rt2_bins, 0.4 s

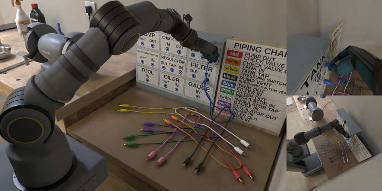R 654 -172 238, 61 -6 -79, -10 -100 -1, 0, tips 13 32 103, 13 51 105, 5 38 53. Base. Camera -119 -434 550, 69 51 -51, 59 -81 -1

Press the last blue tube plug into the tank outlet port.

0 130 128 128 128 128 127 255 129 129 128 128 128 128 128 128 128 128 128 128
